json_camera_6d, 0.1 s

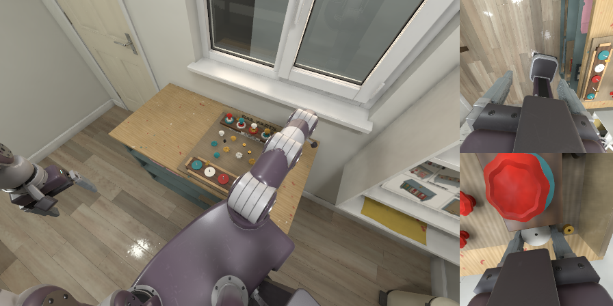R 364 -18 1025, -1 54 84, 49 -74 47, 57. L -452 133 500, 0 54 84, 73 -57 37, 94. Base. Head -43 57. Camera 887, 0 -54 -84
{"right": {"position": [0.364, -0.018, 1.025], "rotation": [-0.873, -0.415, 0.255, 0.487, -0.735, 0.471], "gripper": 0.057}, "left": {"position": [-0.452, 0.133, 0.500], "rotation": [-0.678, -0.618, 0.398, 0.735, -0.571, 0.365], "gripper": 0.094}, "base": [0.000, 0.000, 0.000], "head": [-0.745, 1.001]}

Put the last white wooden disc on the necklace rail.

{"right": {"position": [0.371, -0.021, 1.012], "rotation": [-0.873, -0.415, 0.256, 0.488, -0.735, 0.471], "gripper": 0.050}, "left": {"position": [-0.452, 0.133, 0.499], "rotation": [-0.678, -0.619, 0.397, 0.735, -0.572, 0.365], "gripper": 0.094}, "base": [0.000, 0.000, 0.000], "head": [-0.745, 1.000]}
